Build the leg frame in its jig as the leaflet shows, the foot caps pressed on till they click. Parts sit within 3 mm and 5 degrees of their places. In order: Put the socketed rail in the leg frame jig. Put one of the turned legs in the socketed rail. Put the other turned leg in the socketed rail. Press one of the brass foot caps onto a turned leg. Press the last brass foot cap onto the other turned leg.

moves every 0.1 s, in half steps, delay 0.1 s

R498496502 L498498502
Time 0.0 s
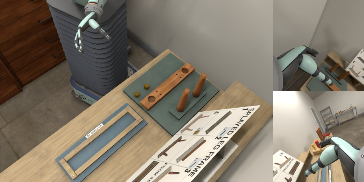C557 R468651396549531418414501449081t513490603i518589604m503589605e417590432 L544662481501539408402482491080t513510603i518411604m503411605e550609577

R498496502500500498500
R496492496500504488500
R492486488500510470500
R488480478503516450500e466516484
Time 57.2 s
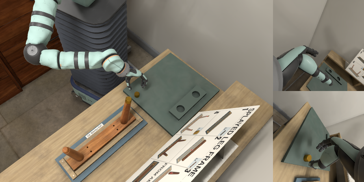C557 R504732405511595469595500533044t513511604i518568605m503568605e406683412 L544662481501539408402482491080t513510603i518411604m503411605e550609576

R502532490
R502528492
R502522494
R500510498
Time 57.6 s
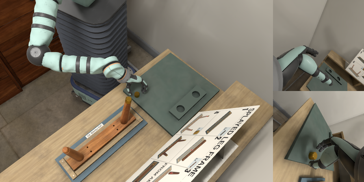C557 R505740402511595469594500533044t513511604i518568605m503568605e407686413 L544662481501539408402482491080t513510603i518411604m503411605e550609576

R500500502
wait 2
Rt500504500i500497500m500497500
Rt500506500i500495500m500495500
Ri500495500m500495500
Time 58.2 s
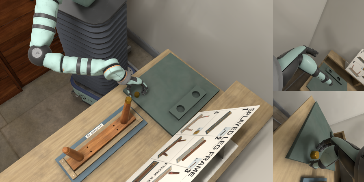C557 R505741402511594469594500533043t513512604i518567605m503567605e408687413 L544662481501539408402482491080t513510603i518411604m503411605e550609576

Rt500504500i500495500m500495500
Rt500504500i500495500m500495500
Rt500504500i500495500m500495500
Rt499504500i500495500m500495500
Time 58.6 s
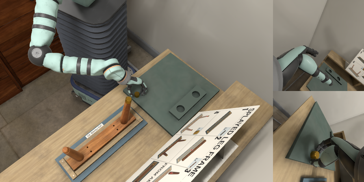C557 R505741402511594469594500533031t513517604i518561605m503560605e408687413 L544662481501539408402482491080t513510603i518411604m503411605e550609576

Rt499504500i500495500m500495500
Rt500504500i500495500m500494500
Rt500505500i500494500m500494500
Rt500499500i500499500m500494500
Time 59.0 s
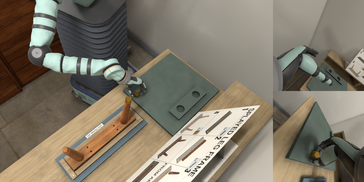C557 R505741402511594469594500533021t512521605i518556606m503554606e408687413 L544662481501539408402482491080t513510603i518411604m503411605e550609576

Rt500504499i500497499m500499499
Rt501510497i500494498m500499498
Rt501515496i499492497m501498498
R498494502
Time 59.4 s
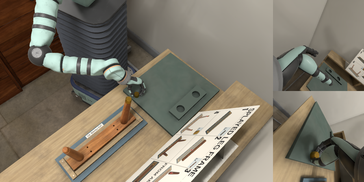C557 R505741402511594469594500533020t512521605i518554606m503552606e408687413 L544662481501539408402482491080t513510603i518411604m503411605e550609576

R498482502i499491498m500496499
R498466502t502513497i500491498
R492450498
R480442492500502498500
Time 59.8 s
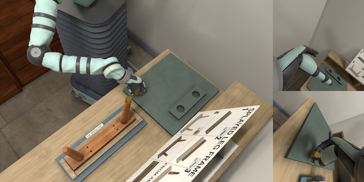C557 R505738402511594469595500533018t512523604i518554606m503552605e407685412 L544662481501539408402482491080t513510603i518411604m503411605e550609576

R458446482502508498500i499490497m501496498
R438452469504514498500t501514496m501495498e444452495
R431458453504514498500e442448499
R433462439504512498500e450442499
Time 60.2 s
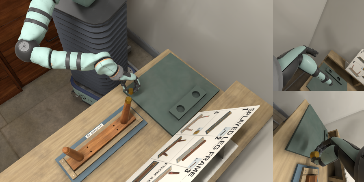C557 R498728398510595469596499529018t513523604i518554606m503552605e398675410 L544662481501539408402482491080t513510603i518411604m503411605e550609577

R437462431506516498500e460442500
R443462427508522498500e468450502
R445462425508522498500
R447462423506520498500
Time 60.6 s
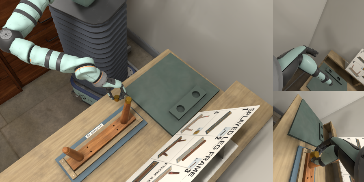C557 R482719382508596473599495514018t512523604i518554606m504552605e388663411 L544662481501539408402482491080t513510603i518411604m503411605e550609577

R447462423504520498500
R447462423504520498500
R447462423506518498500
R447460423504518500500
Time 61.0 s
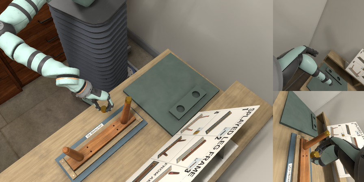C557 R470712365507597477600493499018t512523604i517554606m504552605e384656412 L544662481501539408402482491080t513510603i518411604m503411605e550609577

R449460423504518500500
R449462423504518498500
R449462423504518498500
R449460423504520498500
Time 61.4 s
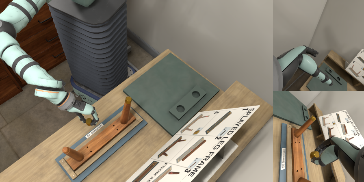C557 R460705349505598480599492487018t512523604i517554606m504552605e385655411 L544662481501539408402482491080t513510603i518411604m503411605e550609577

R449462423504520500500
R449464425504518500500
R455470433504518500500
R465480446504516500500
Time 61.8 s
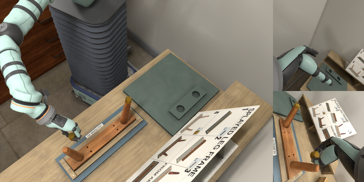C557 R449697332505599484596491473018t512523604i517554606m504552605e393656407 L544662481501539408402482491080t513510603i518411604m503411605e550609577

R478498468500510500500
R490510488
R496508498
R500502502
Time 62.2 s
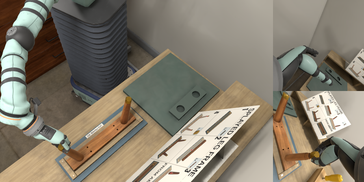C557 R442696321505599486593491464018t512523604i517554606m504552605e403656404 L544662481501539408402482491080t513510603i518411604m503411605e550609577

hold
hold
R500496504
hold
hold
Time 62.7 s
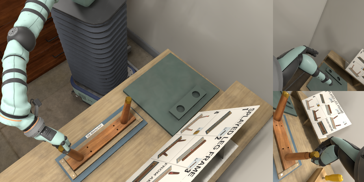C557 R442696321504599486593491464018t512523604i517554606m504552605e403656404 L544662481501539408402482491080t513510603i518411604m503411605e550609577

R498496506
hold
hold
hold
R500498504504500498500t503518494i500487495
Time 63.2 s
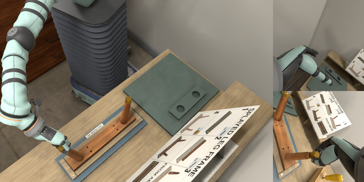C557 R442696321504599486593491464018t512523604i517554606m504552605e403657404 L544662481501539408402482491080t513510603i518411604m503411605e550609577

R500502504508500494500t503519494i500486495m500494498
R502504506508500492500
R502506506
R500506506
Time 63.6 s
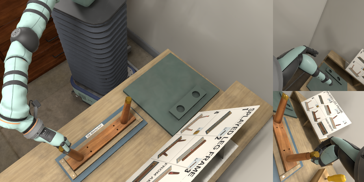C557 R442697321507599490593490464017t513523604i519553605m503552605e407657403 L544662481501539408402482491080t513510603i518411604m503411605e550609577

R500506506500500500500
R500506506
R502506506
R502508506
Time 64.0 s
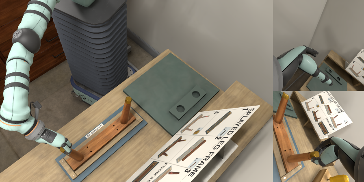C557 R442700322508599491593489464017t513523604i519553605m503552605e407658404 L544662481501539408402482491080t513510603i518411604m503411605e550609577

R502508506
R500506506
R500506506
R500506506
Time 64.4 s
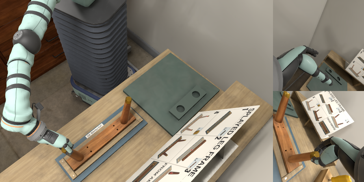C557 R443702322508599491593489464017t513523604i519553605m503552605e407659404 L544662481501539408402482491080t513510603i518411604m503411605e550609577

hold
hold
hold
R500496502496500506500
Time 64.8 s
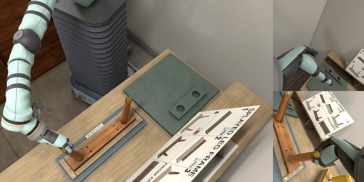C557 R443703322508599491593489464017t513523604i519553605m503552605e407660404 L544662481501539408402482491080t513510603i518411604m503411605e550609577

R500492504492500510500
hold
R500496506
Rt502513496i498490497m500496498
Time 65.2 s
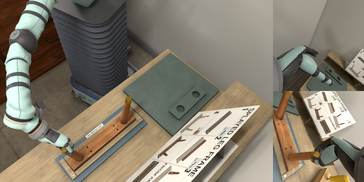C557 R443703322504599487593492464017t513523604i519553605m503552605e403660405 L544662481501539408402482491080t513510603i518411604m503411605e550609577

hold
hold
R500496504498500502500t501507498i500495498m500498499
Rt500501500i501500500m501500500
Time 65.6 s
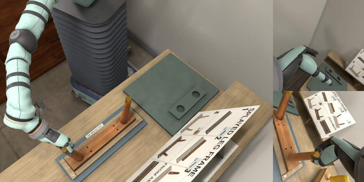C557 R443703322504599487593492464017t513523604i518554605m503552605e403660405 L544662481501539408402482491080t513510603i518411604m503411605e550609577

R498496504498500502500t500499500i501501500m500501500
Rt500499500i500501500m500502500
Rt500499500i500502500m500503500
R498494504t500498500i500503500m500503500
R498482502500500498500t500492500i500509500m500510500
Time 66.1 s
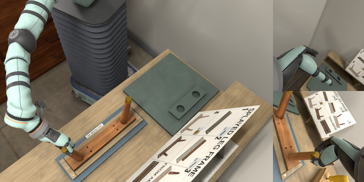C557 R443703322503599486593493464022t513520604i519556606m503554605e403660405 L544662481501539408402482491080t513510603i518411604m503411605e550609577

R496468502502500498500t500487500i499513500m500514500
R492454502502500498500t500484500i499516500m500518500
R490442504t500483500i499517500m500518500
R488438520t500482499i500517499m500518499
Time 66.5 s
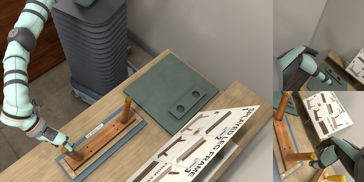C557 R442697322504599487593492464047t513509605i518569606m503568606e403657404 L544662481501539408402482491080t513510603i518411604m503411605e550609577

R488442540t500486499i500514499m500515500e432462521
R487454562i500509499e414458531
R489466580t500497499e412470539 Le500502496
R491472580e424490539 Le500502496
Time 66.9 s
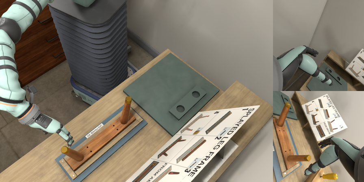C557 R440687327503599486593492464081t513491604i518587605m503587606e389649409 L544662481501539408402482491080t513510603i518411604m503411605e550609577

R491476572e442504533 Le500502496
R493480556e460504524
R496486538
R496492522
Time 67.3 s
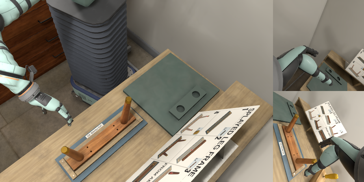C557 R438681343504599486593491464081t513490603i518587605m503589606e376648416 L544661481501539408402482491080t513510603i518411604m503411605e550609577

hold
hold
hold
hold
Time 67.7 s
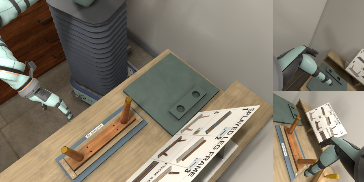C557 R438680346504599487593492464081t513490603i518587605m503589606e374648417 L544662481501539408402482491080t513510603i518411604m503411605e550609577

hold
hold
hold
hold
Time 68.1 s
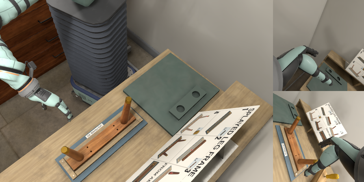C557 R438680346504599487593492464081t513490603i518587605m503589606e374648417 L544662481501539408402482491080t513510603i518411604m503411605e550609577

hold
hold
hold
hold
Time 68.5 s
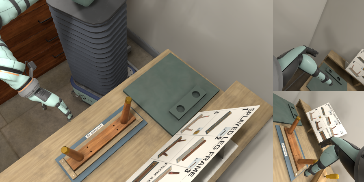C557 R438680346504599487593492464081t513490603i518587605m503589606e374648417 L544662481501539408402482491080t513510603i518411604m503411605e550609577

done
